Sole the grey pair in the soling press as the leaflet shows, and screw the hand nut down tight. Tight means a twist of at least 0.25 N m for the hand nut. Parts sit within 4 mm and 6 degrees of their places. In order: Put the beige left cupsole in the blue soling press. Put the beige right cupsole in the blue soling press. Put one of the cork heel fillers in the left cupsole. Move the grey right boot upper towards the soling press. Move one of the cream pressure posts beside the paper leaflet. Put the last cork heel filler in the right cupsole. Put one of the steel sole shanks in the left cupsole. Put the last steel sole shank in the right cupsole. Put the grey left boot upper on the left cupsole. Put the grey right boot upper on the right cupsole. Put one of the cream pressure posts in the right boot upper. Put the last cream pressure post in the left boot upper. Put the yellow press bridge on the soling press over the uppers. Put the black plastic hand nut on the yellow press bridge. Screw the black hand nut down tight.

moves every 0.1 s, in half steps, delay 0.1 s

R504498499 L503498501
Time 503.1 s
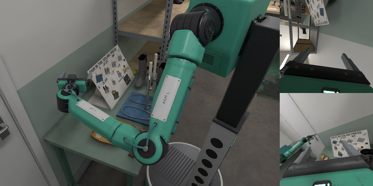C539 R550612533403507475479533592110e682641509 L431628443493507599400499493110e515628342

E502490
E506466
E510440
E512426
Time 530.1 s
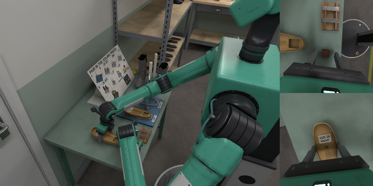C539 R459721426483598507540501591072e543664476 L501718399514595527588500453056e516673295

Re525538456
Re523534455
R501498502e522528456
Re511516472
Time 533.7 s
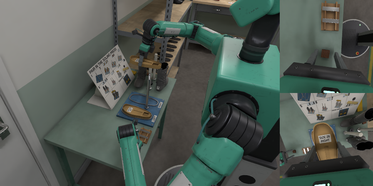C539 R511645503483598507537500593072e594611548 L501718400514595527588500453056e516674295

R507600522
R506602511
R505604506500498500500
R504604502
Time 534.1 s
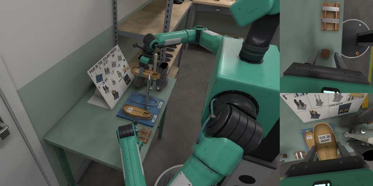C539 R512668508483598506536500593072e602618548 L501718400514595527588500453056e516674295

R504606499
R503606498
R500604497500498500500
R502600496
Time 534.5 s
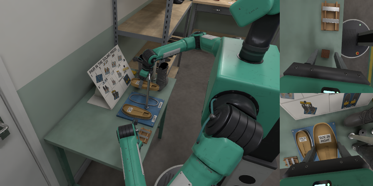C539 R512692509483598506536500593072e604626547 L501718400514595527588500453056e516674295

R502594496
R502576496
R502552499501500502500
R502526499
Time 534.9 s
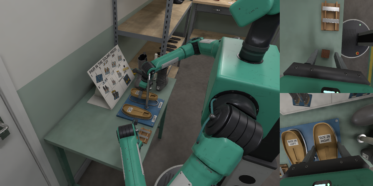C539 R512711508483598506535500594072e603634544 L501718400514595527588500453056e516674295

hold
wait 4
R500496497
hold
hold
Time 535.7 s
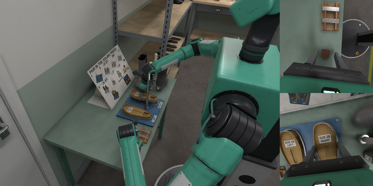C539 R512714508483598507535500594072e603636543 L501718400514595527588500453056e516674295

hold
R502512499
R503524498503500500500
R503526498
R500518497
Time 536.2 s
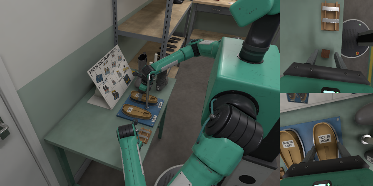C539 R512717508483598507535499594072e602637542 L501718400514595527588500453056e516674295

hold
R502500499
hold
hold
R502498499500502500519
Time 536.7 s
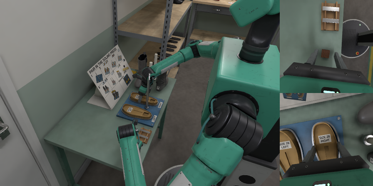C539 R512720508483598508535499594072e602638542 L501718400514595527588500453056e516674295

hold
hold
hold
R502496499 L502500499
R502482499e498488504 L499512498500498500500
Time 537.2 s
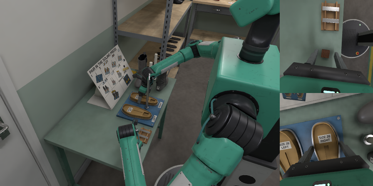C539 R512720508483598508536499593091e602639542 L501718400514595527588500453056e516674295

R502466499500498500500 L496524498500496500500
R501452502499488498500 L498524497
R500440507498476497500 L500518497
R499432518496468498500 L502510499
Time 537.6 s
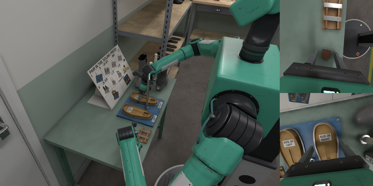C539 R512713508483598507532499595091e602635543 L500722400514595527589500455056e517674295

R499428526496462498500 L502502499498500501460
R501428532496462498500 L502498499498500501460
R501428534495462496500 L500498500500500500460
R499428536495462496500 L502498499502500499469
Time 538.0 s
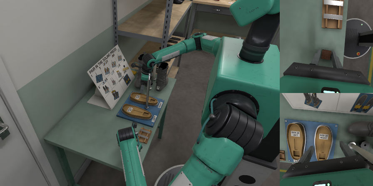C539 R512698514483599500506501600091e606626547 L500724400513596526589500455031e517675296

R499430536494462499500
R499430538496462501500 L500498497
R500432540496462501500
R500434543494462502500 L499488498
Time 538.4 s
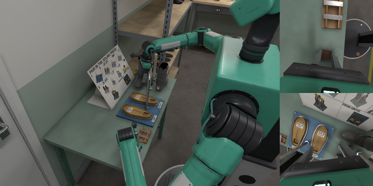C539 R512683522485599491477505597091e609619549 L500724400514595527589500455031e517675295

R501436547494462502500 L500474500
R500440550494462502500 L502456499
R499444556495462504500 L502446496
R499452558494462505500 L502462499
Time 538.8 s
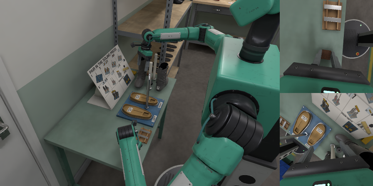C539 R512669533487598483450508586091e611615550 L500718400514595527589500455031e516674295

R500460563494462505500 L502486499500500500500
R499472568495462506500
R498482574495462506500e477492500
R498496574493462508500
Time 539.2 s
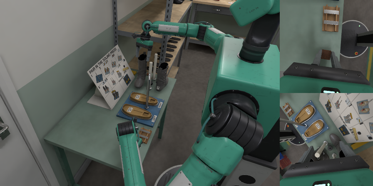C539 R511661547489596475427509568091e610613550 L500714400514595527589500455031e515673295

R497506572494464509500
R496520568494464509500
R498526560494466509500
R498532537495472506500
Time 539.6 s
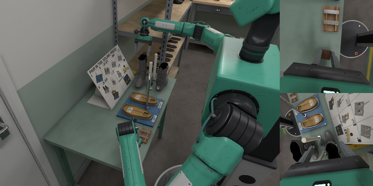C539 R511663564491594468411507545091e603613549 L500714400514595526589500455031e515673295

R501530514498480504500
R501518502500490503500
hold
hold
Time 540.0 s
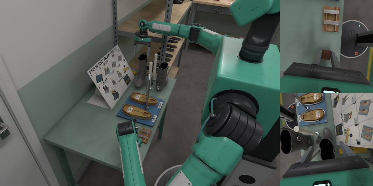C539 R510669569492593463405504530091e599616548 L500714400514595526589500455031e515673295

hold
L506498521
L514494545500498500500
L521492567498496501500
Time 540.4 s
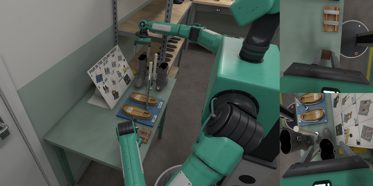C539 R510669569492593464405504530091e599616548 L500714401514595527589500455031e514673297

L526490581501496502500
R503498498 L528488589501496502500
L530486593500496500500
L528482594500496500500
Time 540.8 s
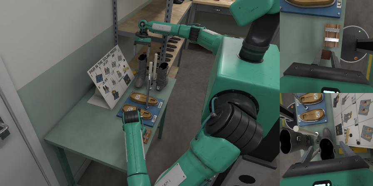C539 R511669569492593464405504530091e599616548 L506712418513596527591500457031e513679314

L528482594501496502500
L527484592501496502500e497502595
L529486591501496502500e498498594
L528488594503496500500
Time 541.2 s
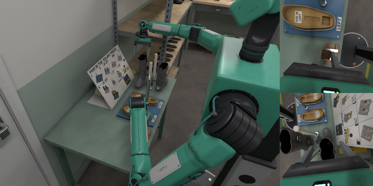C539 R511669569492593464405504530091e599616548 L512709439512596527592500460031e513681336

L528494594503496500500
L526498591500496500500
L523506580500496500500
L518516557503496500500
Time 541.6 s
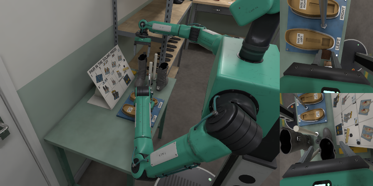C539 R511669569492593464405504530091e599616548 L518708460511596527593500463031e515680356

L511520532
L506514511
hold
hold
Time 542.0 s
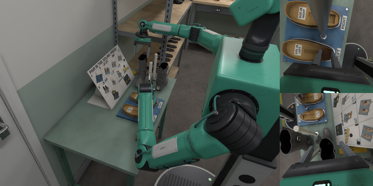C539 R511669569492593464405504530091e599616548 L520712469511595528594500465031e518680363

hold
L496508495500498500500
L494516492499496498500
L497518492
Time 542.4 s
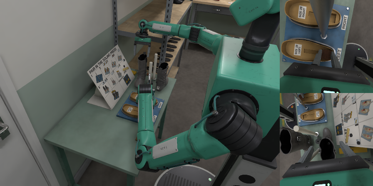C539 R511669569492593464405504530091e599616548 L520713469511595528594500466031e518680363

L499514496
hold
L503500498
hold
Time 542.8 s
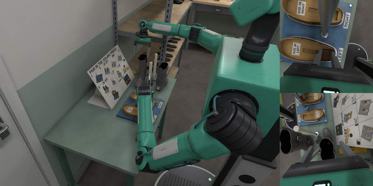C539 R511669569492593464405504530091e599616548 L519716468511595528594499466031e519681362

hold
L500498497502500499500
L500500497
L502506499503500500500
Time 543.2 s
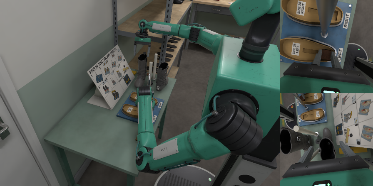C539 R511669569492593464405504530091e599616548 L519716468511595528594499466031e519681362

L502510499501500502510
L500506497500500500506
L500500497
hold
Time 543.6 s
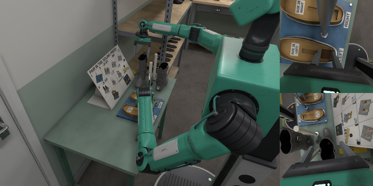C539 R511669569492593464405504530091e599616548 L520718468511595529594499466037e520681361

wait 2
R494486509507500500500
R492474519513500498500
R501472504518500494500
R509480486521500494500
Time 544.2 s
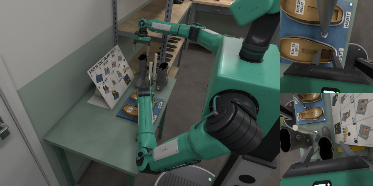C539 R510667571493594468405503530091e597614548 L520718468511595529594499466037e520681361

R509500486519498495500
R505518494512498496500
R503518498506500498500
R502506499
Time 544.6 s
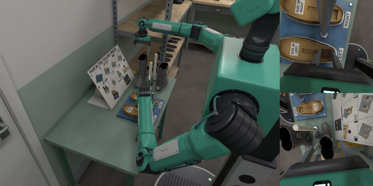C539 R511667570497598480405503530091e600613549 L520718468511595529594499466037e520681361

hold
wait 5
R502496496
hold
hold
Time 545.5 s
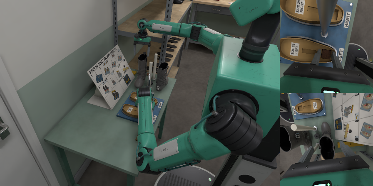C539 R511668570497598481405503531091e600613549 L520718468511595529594499466037e520681361

hold
R504518495500502500500 L502484499
R505538494501502502500 L499466496501502502500
R504550495501502502500 L497454482500508507500
R502552496 L491452462500514513489
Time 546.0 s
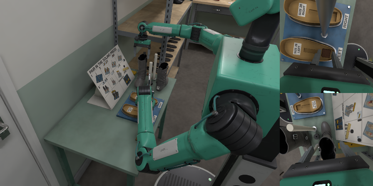C539 R511673569496598482405502532091e601615549 L519713468511595529594500465037e519681361

R502542496 L482464430499520516500
R502530496500500500460 L474478407499524518500
R500512497500500500460 L474490397497526520500
R502502496500500500460 L475498394494526519500
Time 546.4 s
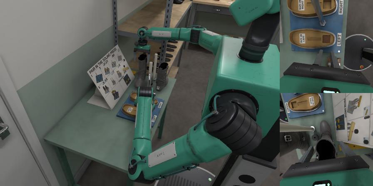C539 R511682569496598481405503532081e601618548 L515706452502596527586512451026e512679350

R502498496500500500466 L475504394494526519500
L474508397495526519500
L473510395493526518500e473470402
L473510395493526518500
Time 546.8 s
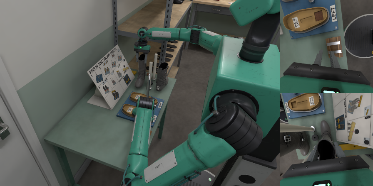C539 R511682569496598481405503532050e601618548 L509707430493597524572522435026e506676329

L473508395492526519500
L474508397492526519500
L475506401492524516500
R502496499 L477504407491522514500e495454414
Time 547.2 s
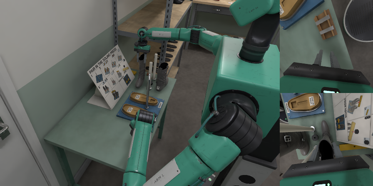C539 R511682569496598481405503532042e601618548 L503709408483596521555527421026e503668307

R502486499 L480502424492518513500
R500472497501500502494 L486500445494512509500
R500452497 L494498472498506504500
R502442499500500500500 L500498490
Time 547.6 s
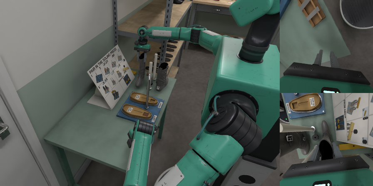C539 R511679569496598482405502532040e601618548 L499710393478596519543527414026e503660291

R502458499
R500484497 L500500497
hold
hold
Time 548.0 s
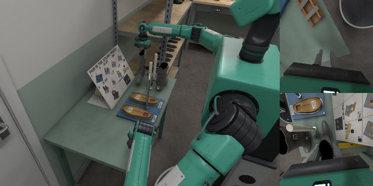C539 R511672569497598481405503532040e601615549 L499710393478596519542527414026e503659290

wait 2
R491486479500502500500
R482478456500506500500
R470474430501508502500
R463474415500508500500
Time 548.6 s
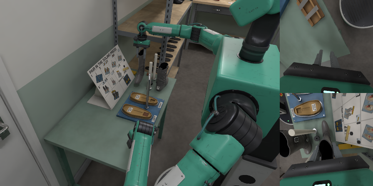C539 R509670565496598481406503534040e601615549 L499710393478596519542527414026e503659290

R459476406500508500500e466496495
R456478403500510500500
R457480400500512500500
R458484399500510500500
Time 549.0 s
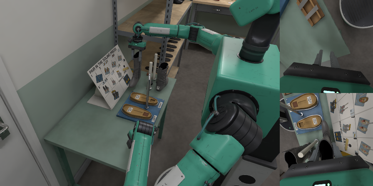C539 R500666546495598482409503540040e596615548 L499710393478596519542527414026e503659290

R461488402500510500500
R461490399500510500500
R461494399500510500500
R461496399500510500500
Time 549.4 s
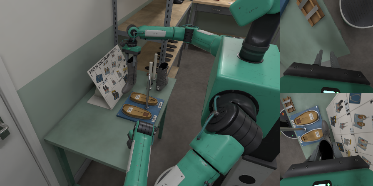C539 R491664524494598482412503548040e586617545 L499710393478596519542527414026e503659290

R464498399498510501500
R465498398500510503500
R464498399501510502500
R463498398500510500500
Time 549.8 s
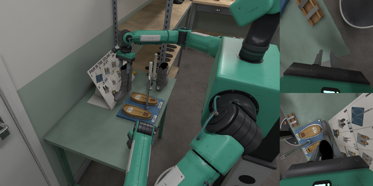C539 R482664503492598483416503555040e574619540 L499710393478596519542527414026e503659290

R462498401500510500500
R464496399500510500500
R464494399500510500500
R462496401500510500500
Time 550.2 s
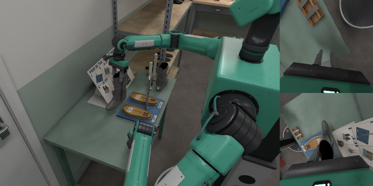C539 R473664481492598484421503561040e560622532 L499710393478596519542527414026e503659290

R462500401500510500500
R462506403498510501500
R468528419500510503500
R477550440501508502500
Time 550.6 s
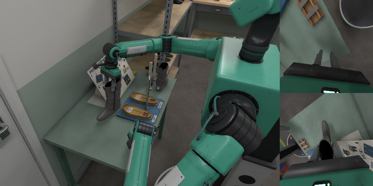C539 R464665459491598484426504567040e546623520 L499710393478596519542527414026e503659290

R491556469500506500500
R500546490498504501500
R503526500
R504506502500502500500
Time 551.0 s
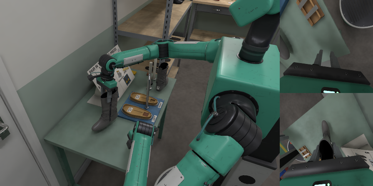C539 R461676451489598485429503570040e542628513 L499710393478596519542527414026e503659290

hold
hold
R503498500
hold
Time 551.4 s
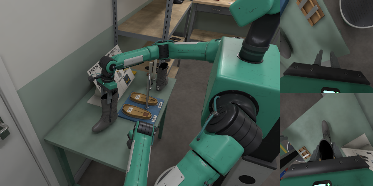C539 R461677451489598485430503571040e542629513 L499710393478596519542527414026e503659290

R504498502
R504498505
hold
R503498500
hold
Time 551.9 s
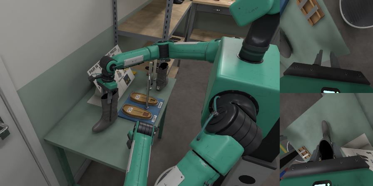C539 R461678451489598485430503571040e542629514 L499710393478596519542527414026e503659290

hold
R503510500
R502522503
R502522503
R503514500
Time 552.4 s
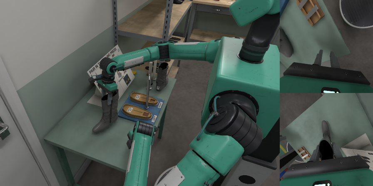C539 R461681451490598485430503571040e543630513 L499710393478596519542527414026e503659290

R503508498
hold
hold
hold
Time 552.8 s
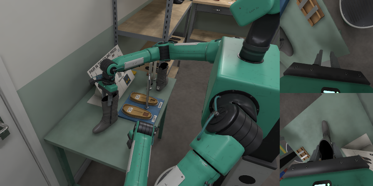C539 R461682452489598485430503571040e543631513 L499710393478596519542527414026e503659290

R502506499499500498540
R502506499500500500540
R502502499500500500527
hold
